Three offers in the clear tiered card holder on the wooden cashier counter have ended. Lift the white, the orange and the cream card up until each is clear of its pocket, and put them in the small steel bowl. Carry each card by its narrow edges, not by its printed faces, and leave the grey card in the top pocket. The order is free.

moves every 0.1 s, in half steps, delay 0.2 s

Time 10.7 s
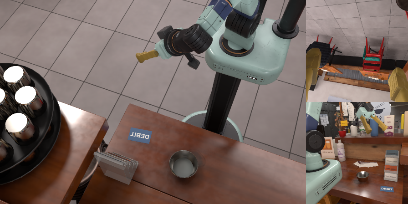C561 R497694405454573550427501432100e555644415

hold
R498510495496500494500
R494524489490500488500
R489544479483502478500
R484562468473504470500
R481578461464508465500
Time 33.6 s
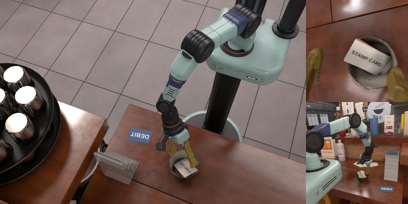C561 R521768348525585453438551559094e528675397

R511460549
R510474536
R506488519
hold
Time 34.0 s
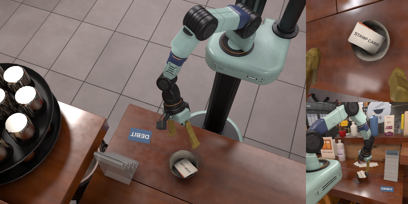C561 R522758359524584452438551559100e530664404

hold
hold
R502500501
hold
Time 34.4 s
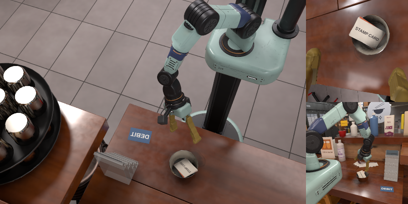C561 R523757361525585453438551559100e530664404

hold
hold
hold
hold
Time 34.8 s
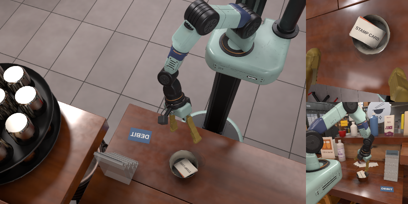C561 R523757361525585453438551559100e530664404

hold
hold
hold
hold
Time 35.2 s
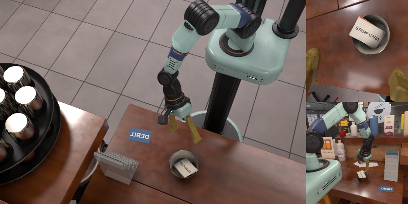C561 R523757361525585453438551559100e530664404

hold
hold
hold
hold
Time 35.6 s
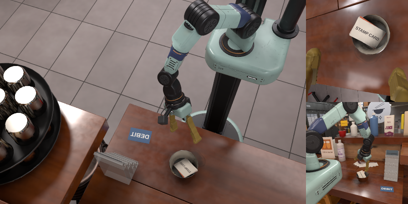C561 R523757361525585453438551559100e530664404

done
